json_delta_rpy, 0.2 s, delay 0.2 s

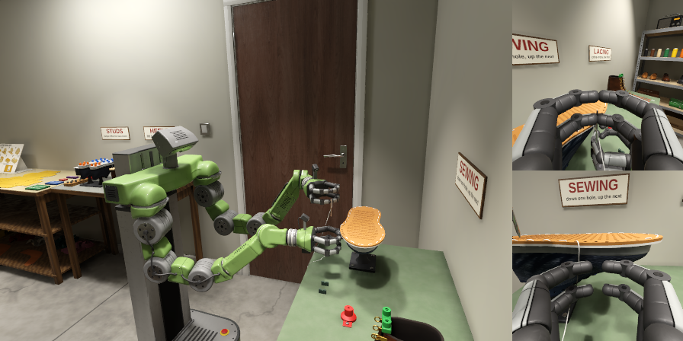R 751 -55 946, 99 13 0, 13 -99 0, 12, tips 18 -14 131, 18 14 131, -18 14 131, -18 -14 130. L 706 -2 1080, 65 -76 0, -76 -65 0, 0, tips 19 7 130, 18 -6 130, -18 -6 131, -18 6 131. Base. Camera 890 -1037 1444, -40 89 -24, 92 40 -5

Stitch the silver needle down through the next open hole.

{"right": {"position": {"x": 0.5, "y": 2.2, "z": -0.4}}, "left": {"position": {"x": 14.2, "y": -13.3, "z": -1.8}, "thumb": {"thumb_x": -0.5, "thumb_y": -1.6, "thumb_z": -1.1}, "index": {"index_x": 0.0, "index_y": 1.4, "index_z": -0.8}, "middle": {"middle_x": 0.0, "middle_y": 1.5, "middle_z": -1.0}, "ring": {"ring_x": 0.0, "ring_y": -1.0, "ring_z": -0.9}}}
